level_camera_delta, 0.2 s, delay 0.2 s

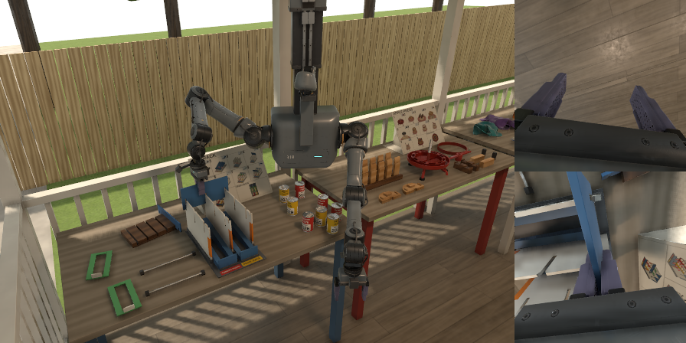R -294 863 1549, 0 100 -1, -50 1 86, 10. L 318 1096 1102, 0 100 0, 100 0 -2, 94. Base. Camera 1872, -2 44 90, 100 4 0

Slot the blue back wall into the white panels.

R500531500500500500490 B500500500
